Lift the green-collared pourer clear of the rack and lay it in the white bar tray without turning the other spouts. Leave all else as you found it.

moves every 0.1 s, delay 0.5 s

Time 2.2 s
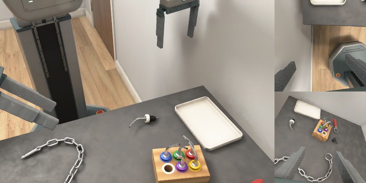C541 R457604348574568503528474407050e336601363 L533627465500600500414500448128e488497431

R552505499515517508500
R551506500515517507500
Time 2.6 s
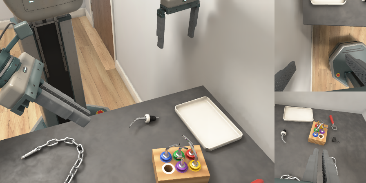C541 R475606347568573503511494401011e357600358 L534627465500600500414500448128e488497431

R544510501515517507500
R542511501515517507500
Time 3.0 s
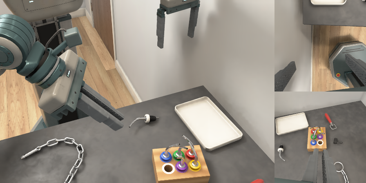C541 R492608346562578504491512401011e378598357 L534627465500600500414500448128e488497431

R534515504515517507500
R530517504515517507500
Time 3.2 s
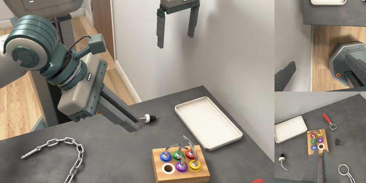C541 R500610346559580506481521404011e387596358 L534627465500600500414500448128e488497431

R526520505515517507500
R522522506515517507500
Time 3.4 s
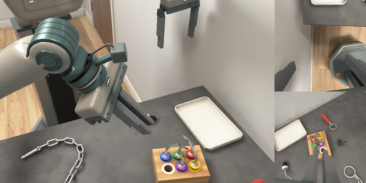C541 R507612346557582507471528409011e395595360 L534627465500600500414500448128e488497431

R516518505512514506500
hold
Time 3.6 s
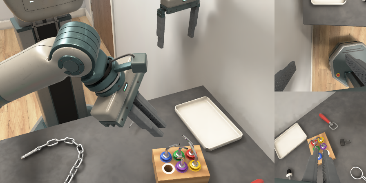C541 R513615346554584509461535415011e402594362 L534627465500600500414500448128e488497431

hold
hold
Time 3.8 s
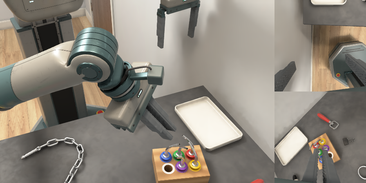C541 R518618347551585512451541423011e408593364 L534627465500600500414500448128e488496431

hold
hold
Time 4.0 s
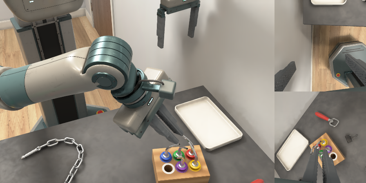C541 R521622347549586515443545432011e413593366 L534627465500600500414500448128e488496431

hold
R499499502
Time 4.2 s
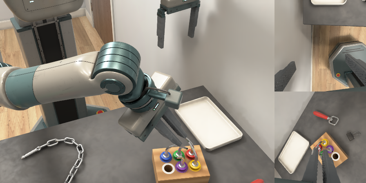C541 R522623348549586515440546434011e414592366 L534627465500600500414500448128e488496431

R498498502
hold
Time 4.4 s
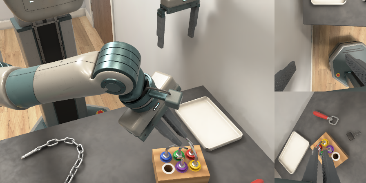C541 R522623347549586515440546434011e414592366 L534627465500600500414500448128e488496431

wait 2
R500500501
R505508502500501500500e509504506
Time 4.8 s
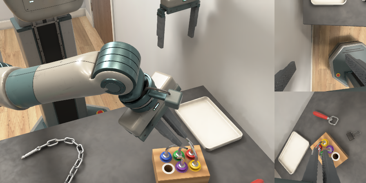C541 R522623348549586515440546434011e414593366 L534627465500600500414500448128e488496431

R510517503
R512522504
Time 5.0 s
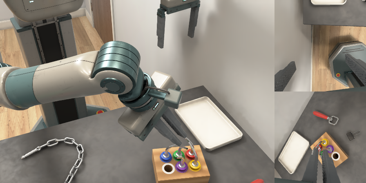C541 R522623348549586515440545434011e413593366 L534627465500600500414500448128e488496431

R512523504
R511519505
R509517504
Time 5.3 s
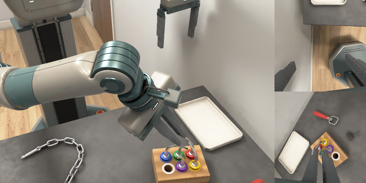C541 R522623348549586515440546434011e414593367 L534627465500600500414500448128e488496431

R508514503
R506512503
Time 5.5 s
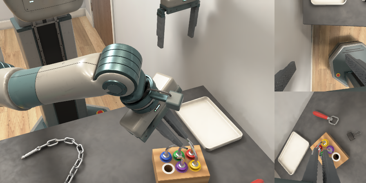C541 R524626348549586515439546435011e416594368 L534627465500600500414500448128e488496431

R504507503
hold
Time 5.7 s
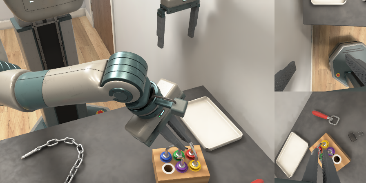C541 R526630349549586515439546435011e417596370 L534627465500600500414500448128e488496431

R500500501
hold
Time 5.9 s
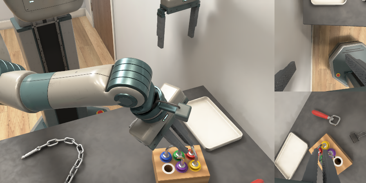C541 R528633349549586515439546435011e419596371 L534627465500600500414500448128e488496431

hold
R499499501500500500489
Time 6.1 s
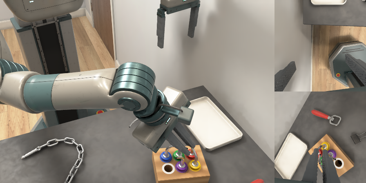C541 R529635349549586515439546435011e419597371 L534627465500600500414500448128e488496431

hold
hold
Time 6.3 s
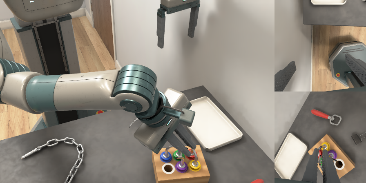C541 R529636350549586515439545435011e419597372 L534627465500600500414500448128e488496431

hold
R499496500
R498492500
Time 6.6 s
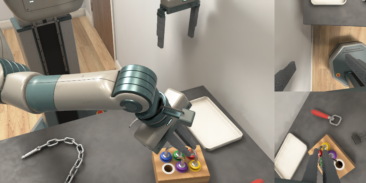C541 R529636350549586515439545435006e419597372 L534627465500600500414500448128e488496431

R498487500
R498484500
R498482501
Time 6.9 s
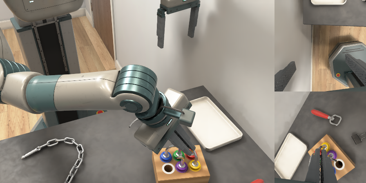C541 R529636350549586515439545435004e420597372 L534627465500600500414500448128e488496431

R498480502
R497480504
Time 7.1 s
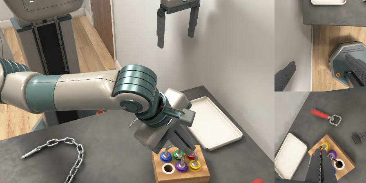C541 R529635349549586515439545435004e420596371 L534627465500600500414500448128e488496431

R496481506
R493483508
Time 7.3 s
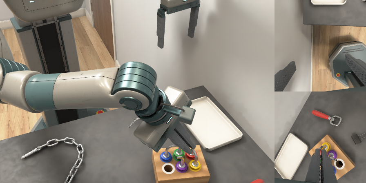C541 R529632349549586515439546435004e419595371 L534627465500600500414500448128e488496431

R490484510
R489485511
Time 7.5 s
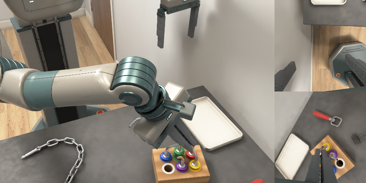C541 R529630349549586515439545435004e419594370 L534627465500600500414500448128e488496431

R489485511
R491484511
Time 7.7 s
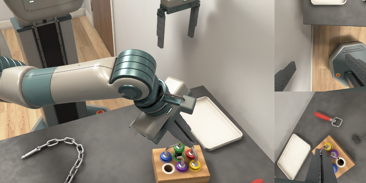C541 R529627350549586515439545435004e419593370 L534627465500600500414500448128e488496431

R494481510
R496478510e504494500
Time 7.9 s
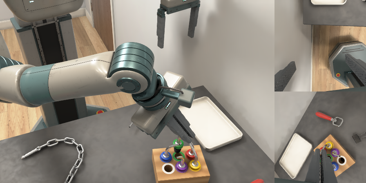C541 R527624352549586514439545435004e418593369 L534627465500600500414500448128e488496431

R498473510
R500469511
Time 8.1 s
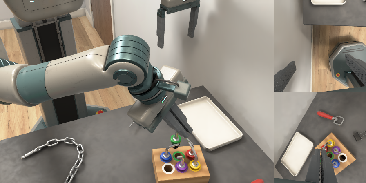C541 R525622353549586514439545435004e416593368 L534627465500600500414500448128e488496431

R502464512
R503469510
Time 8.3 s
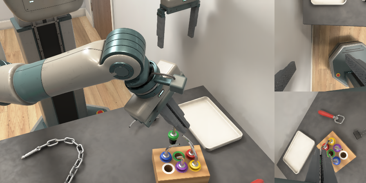C541 R524619355549586515439545435004e416593367 L534627465500600500414500448128e488496431

R502479506
hold
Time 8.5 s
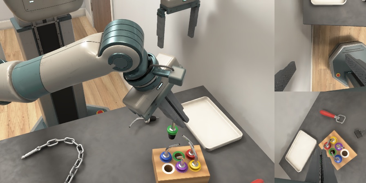C541 R524615356549586515439546435004e416592367 L534627465500600500414500448128e488496431

hold
hold
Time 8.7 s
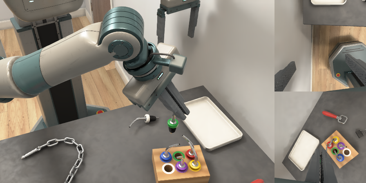C541 R525610358549586515439545435004e417589367 L534627465500600500414500448128e488496431

R506497511494495499500
R514495521488489498500
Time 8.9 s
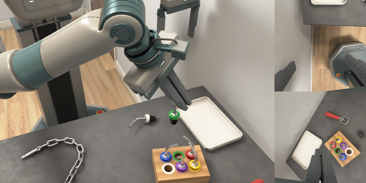C541 R525605359549586515439545435004e419586367 L534627465500600500414500448128e488496431

R521495529484485497500
R523495531483483497500
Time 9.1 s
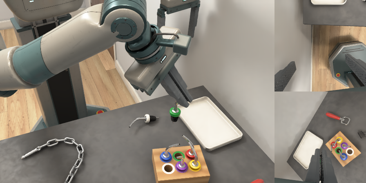C541 R525605359549586515439545435004e419586367 L534627465500600500414500448128e488496431

R522498530483483497500
R520500530483483497500
R519503530483483497500
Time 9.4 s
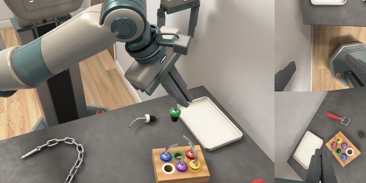C541 R526605361549586514441544432004e420585367 L534627465500600500414500448128e488496431

R518504530483483497500e515502512
R518507530483483497500
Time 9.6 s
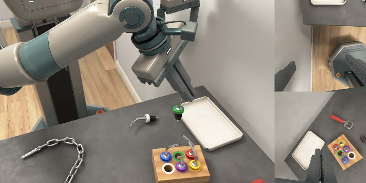C541 R530604366549587509449537423004e423584369 L534627465500600500414500448128e488496431

R517509529483483497500
R516512528482483497500
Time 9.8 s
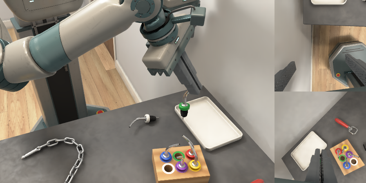C541 R534604371549587506457530415004e426583370 L534627465500600500415500448128e488496431

R514514527482483497500
R512516526483483497500
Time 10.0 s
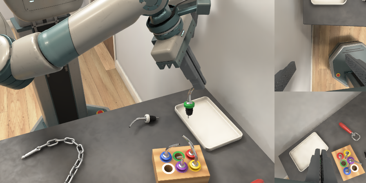C541 R538605375550587502466521408004e428583372 L534627465500600500414500448128e488496431

R511518525483483497500
R509520524483483497500
